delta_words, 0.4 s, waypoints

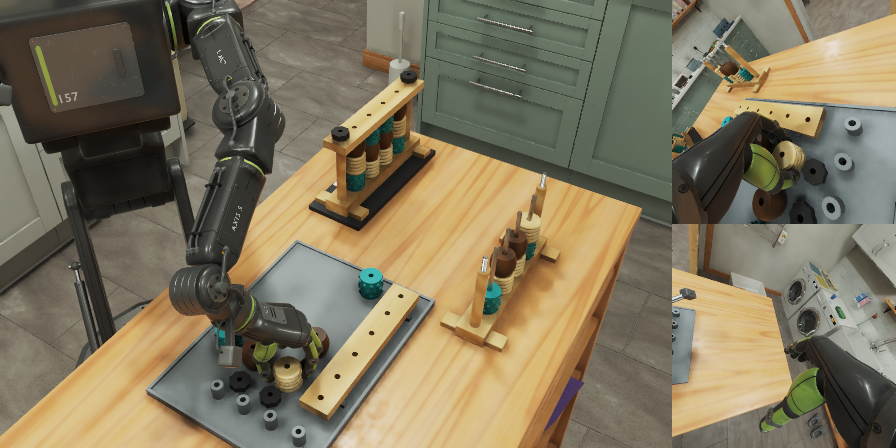R -442 597 609, 0 100 0, 34 0 -94, 96, tips 15 -12 123, 21 106 124, 4 106 125, -13 107 122, -28 104 102. L -90 900 689, 0 100 1, -96 0 -28, 36, tips 15 -18 125, 24 -70 126, 6 -70 126, -10 -40 66, -21 -39 60. Base. Camera 938, -1 66 75, 100 2 0

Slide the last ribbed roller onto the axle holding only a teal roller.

R right 0 tipaway 0 L right 7 up 31 away 4 cw 1 close 17t501486498i499506498m500505498r500500495l502499495 B500500500
